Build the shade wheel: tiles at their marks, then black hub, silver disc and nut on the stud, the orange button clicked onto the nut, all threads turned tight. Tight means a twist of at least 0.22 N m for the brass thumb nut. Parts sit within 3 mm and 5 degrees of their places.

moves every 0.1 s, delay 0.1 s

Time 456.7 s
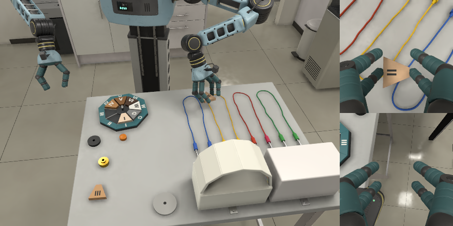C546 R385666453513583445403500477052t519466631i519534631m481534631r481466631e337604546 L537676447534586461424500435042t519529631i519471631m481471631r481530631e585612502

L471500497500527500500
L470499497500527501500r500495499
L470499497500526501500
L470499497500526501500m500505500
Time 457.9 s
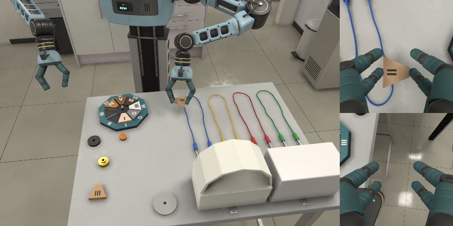C546 R385666453513583445403500477052t519466631i519534631m481534631r481466631e337604546 L507677442492586449401500517042t519529631i519471631m481471631r481529631e582614497

L470499496500526500500e494499488
L470499496500526501500m500506498r500494498
L471499496500527501500
L471499496500527501500
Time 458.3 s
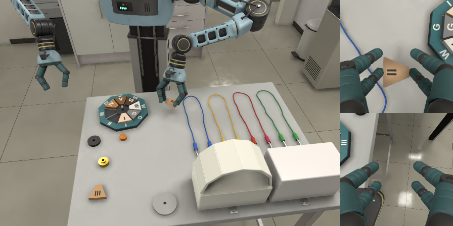C546 R385666453513583445403500477052t519466631i519534631m481534631r481466631e337604546 L497677441478586454410500544042t519529631i519471631m481471631r481529631e580615493

L471499495499526501500
L470499495499526500500r500494499
L470499495499526500500m500506499
L470499496500526500500
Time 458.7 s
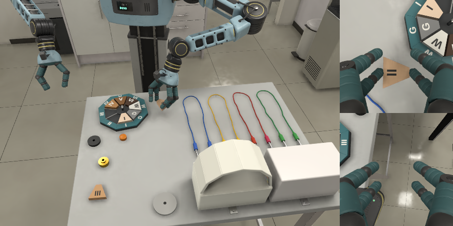C546 R385666453513583445403500477052t519466631i519534631m481534631r481466631e337604546 L487676439465586462427500568042t519529631i519471631m481471631r481529631e577615489

L470499496500526501500
L470499495500527501500
L470499495500527501500r500494500
L470499495500527500500
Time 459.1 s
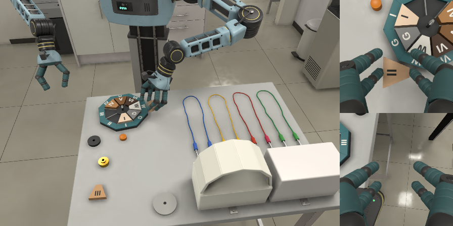C546 R385666453513583445403500477052t519466631i519534631m481534631r481466631e337604546 L477677438456586474449500586042t519529631i519471631m481471631r481529631e572616483

L470499495499526500500m500506500
L469499495499526500500r500493499
L469499496500526501500
L469499495500526501500
